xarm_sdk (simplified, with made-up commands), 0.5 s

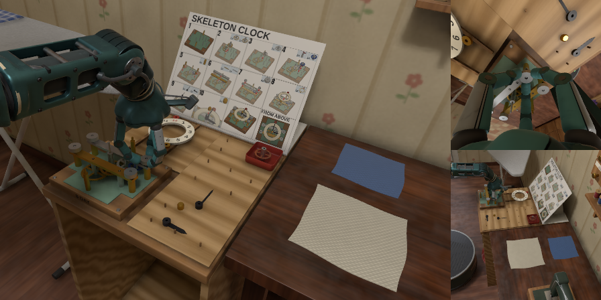R 425 143 841, 0 0 -100, -82 -57 0, 19, tips 0 -17 152, 16 9 152, -15 9 153. Base. Camera 169 -356 1263, 56 59 -58, 76 -64 9
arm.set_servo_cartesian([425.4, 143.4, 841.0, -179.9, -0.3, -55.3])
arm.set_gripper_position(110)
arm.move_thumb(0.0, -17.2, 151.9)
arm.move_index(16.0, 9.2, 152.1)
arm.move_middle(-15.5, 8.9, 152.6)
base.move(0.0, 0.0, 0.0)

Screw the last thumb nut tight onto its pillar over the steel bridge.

arm.set_servo_cartesian([425.5, 143.6, 850.5, -180.1, -0.2, -43.9])
arm.set_gripper_position(154)
arm.move_thumb(0.0, -22.4, 151.9)
arm.move_index(19.9, 11.3, 152.0)
arm.move_middle(-19.5, 11.1, 152.3)
base.move(-0.1, 0.0, 0.0)
